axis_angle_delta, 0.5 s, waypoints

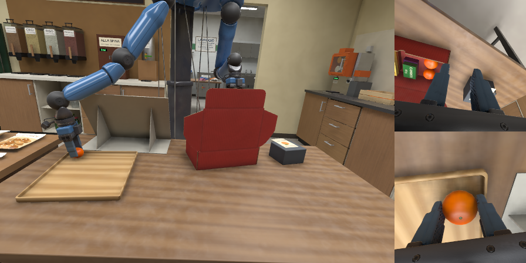R 169 -660 32, 7 16 -99, -92 38 0, 50. L 305 121 238, 26 -4 -97, 17 98 0, 34. Base. Camera 1117 -684 424, -78 54 -32, 55 83 6

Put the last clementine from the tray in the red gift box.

right position: 3.4 -0.9 7.8; rotation: -0.07 0.01 -1.00 3.5; gripper: 4.4
left position: 0.0 0.0 0.0
base: 0.0 0.0 0.0
